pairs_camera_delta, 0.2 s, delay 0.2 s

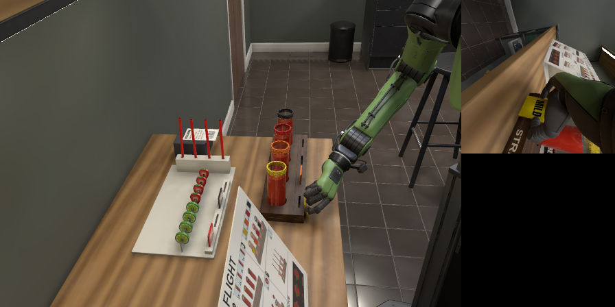R 207 141 1171, -69 55 46, -15 52 -84, 28, tips 16 18 107, 16 77 108, 6 45 65, -10 42 58. Base. Camera 1644, -6 -84 -55

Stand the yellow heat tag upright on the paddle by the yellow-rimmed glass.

position x=-1 y=+2 z=+1 rotation rx=+0.2 ry=-0.3 rz=+0.3 grip=-15 thumb thumb_x=+0 thumb_y=+4 thumb_z=-1 index index_x=+1 index_y=-5 index_z=-1 middle middle_x=+0 middle_y=+0 middle_z=+0 ring ring_x=+0 ring_y=-1 ring_z=+1 | base forward=+0 left=+0 turn_left=+0.0
